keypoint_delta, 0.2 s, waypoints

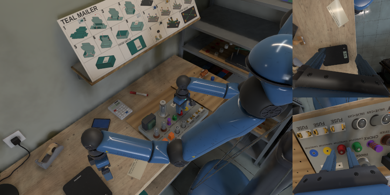R 144 972 799, 0 100 0, -72 0 -69, 35. L -231 834 387, 0 100 0, 40 0 -92, 94. Base. Camera 1880, -5 73 68, 100 7 0

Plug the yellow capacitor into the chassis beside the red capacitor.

R512480517501501500501501500 L500500500 B500500500
